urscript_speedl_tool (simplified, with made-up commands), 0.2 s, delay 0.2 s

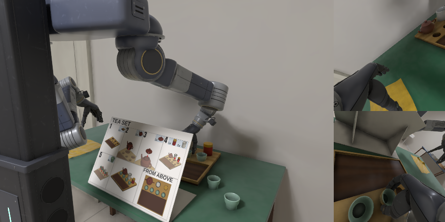R 98 427 980, 0 100 0, -97 0 -25, 43, tips 16 16 125, 24 73 126, 5 75 126, -10 43 56, -22 42 51. L -393 314 1098, 0 100 0, -55 0 -84, 96, tips 15 12 123, 21 -106 124, 4 -106 125, -13 -107 122, -28 -104 102. Base. Camera 470, 0 22 98, 100 0 0

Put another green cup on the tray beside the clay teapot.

right: speedl(in_tool([-0.001, -0.001, -0.011, 0.00, 0.00, 0.00]), a=5)
right: rq_move(114)
right: set_thumb([0.000, 0.005, 0.000])
right: set_index([0.000, 0.000, 0.000])
right: set_middle([0.005, 0.000, 0.000])
right: set_ring([0.000, -0.002, 0.017])
right: set_little([-0.003, -0.004, 0.018])
left: speedl(in_tool([0.000, 0.000, 0.000, 0.00, 0.00, 0.00]), a=5)
left: rq_move(0)
left: set_thumb([0.000, 0.000, 0.000])
left: set_index([0.000, 0.000, 0.000])
left: set_middle([0.000, 0.000, 0.000])
left: set_ring([0.000, 0.000, 0.000])
left: set_little([0.000, 0.000, 0.000])
set_base([0.000, 0.000, 0.00])
